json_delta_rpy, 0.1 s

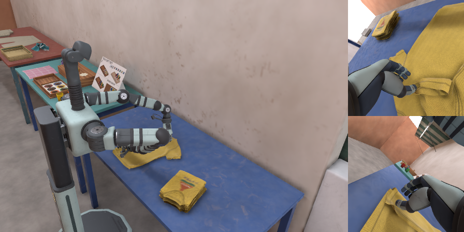R 275 45 56, -13 47 -87, -4 88 48, 22, tips 13 22 104, 18 57 105, 3 57 105, -11 57 102. L 568 -9 52, -8 22 -97, 19 96 20, 26, tips 12 -20 104, 18 -58 105, 4 -58 105, -11 -59 102. Base. Camera -253 -1327 1151, 48 71 -51, 83 -55 2

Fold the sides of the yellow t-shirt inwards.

{"right": {"position": {"x": 0.9, "y": -5.1, "z": 5.7}, "rotation": {"roll": -1.2, "pitch": -0.1, "yaw": 0.0}, "grip": 0.28}, "left": {"position": {"x": -2.2, "y": 1.2, "z": 5.9}, "rotation": {"roll": -0.7, "pitch": 0.2, "yaw": 0.5}}}
